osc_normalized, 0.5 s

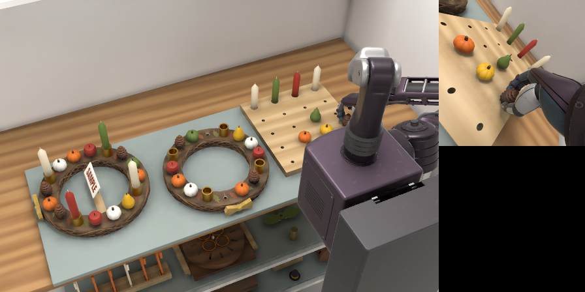R 454 -302 919, 0 0 -100, 97 26 1, 22, tips 12 23 104, 20 58 105, 5 58 105, -8 34 53, -18 33 48. Base. Camera -514 516 2074, 64 -27 -72, -40 -92 -1

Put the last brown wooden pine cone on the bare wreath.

[-0.003, 0.000, 0.194, 0.000, 0.000, 0.000, 0.82, -0.007, -0.053, 0.030, -0.002, 0.015, 0.010, 0.002, 0.020, 0.012, 0.001, -0.001, -0.015, 0.002, 0.001, -0.017, 0.000, 0.000, 0.000]
